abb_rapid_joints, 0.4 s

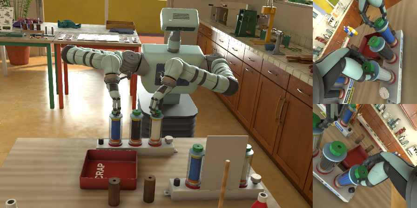R joints 74 94 -49 120 99 -78 71, 516 -307 990, 0 1 -100, 100 6 0, 26, tips 8 20 104, 21 59 105, 6 59 105. L joints 96 18 -52 88 88 -100 71, 515 -136 989, 0 1 -100, -75 66 0, 27, tips 17 -21 104, 20 -60 105, 5 -60 105. Torso joints 173. Base. Camera 1754 -337 1518, -92 14 -37, 13 99 7
T_ROB_R: MoveAbsJ [74.2,94.4,-48.9,120.4,99.3,-78.4,70.8], vmax, fine, tool0;
T_ROB_R: g_MoveTo 26.3;
T_ROB_R: Set_thumb [8.1,20.2,103.7];
T_ROB_R: Set_index [20.7,58.9,105.2];
T_ROB_R: Set_middle [5.7,59.4,104.9];
T_ROB_L: MoveAbsJ [95.9,18.5,-52.2,87.7,87.7,-99.8,71.4], vmax, fine, tool0;
T_ROB_L: g_MoveTo 26.9;
T_ROB_L: Set_thumb [16.6,-20.7,104.2];
T_ROB_L: Set_index [20.3,-60.0,105.1];
T_ROB_L: Set_middle [5.1,-60.3,104.6];
Set_torso [172.8];
Set_base [0.0,0.0,0.0];

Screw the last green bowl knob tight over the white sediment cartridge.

T_ROB_R: MoveAbsJ [85.4,86.0,-58.7,122.0,101.7,-110.4,123.1], vmax, fine, tool0;
T_ROB_R: g_MoveTo 9.7;
T_ROB_R: Set_thumb [18.3,37.0,99.3];
T_ROB_R: Set_index [19.0,49.5,103.0];
T_ROB_R: Set_middle [5.1,50.8,101.8];
T_ROB_L: MoveAbsJ [91.4,14.1,-40.6,72.7,108.3,-97.6,11.3], vmax, fine, tool0;
T_ROB_L: g_MoveTo 11.0;
T_ROB_L: Set_thumb [12.6,-37.7,99.2];
T_ROB_L: Set_index [19.3,-51.0,103.1];
T_ROB_L: Set_middle [5.0,-52.3,102.6];
Set_torso [175.0];
Set_base [0.2,0.1,0.0];
